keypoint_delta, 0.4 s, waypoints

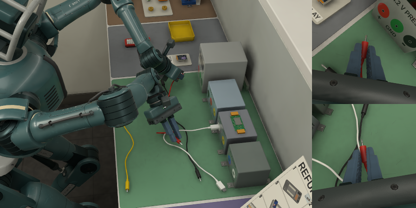R 56 991 836, 43 74 -52, -77 0 -63, 11. L 81 1002 1153, 49 74 45, 68 -1 -73, 10. Base. Camera 1849, -1 71 71, 100 1 0

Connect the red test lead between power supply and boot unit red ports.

R514500555529499555559499557 L494495542518499460543499451 B500500500
